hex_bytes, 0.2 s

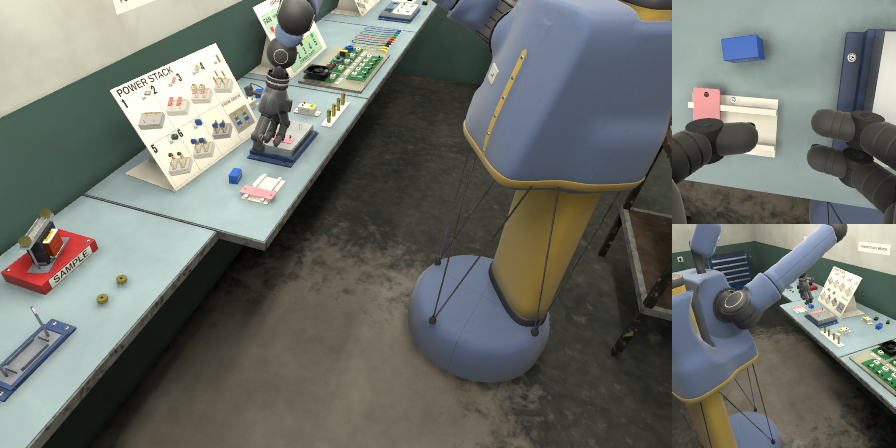R -179 667 1159, -20 98 -9, 33 15 93, 38, tips 0 -31 159, 15 29 160, -15 29 160. Base. Camera 1579, 2 63 77, 100 -3 0

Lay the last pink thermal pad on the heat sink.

7625B08C779776580ABF8800800800800800800800800800800800800
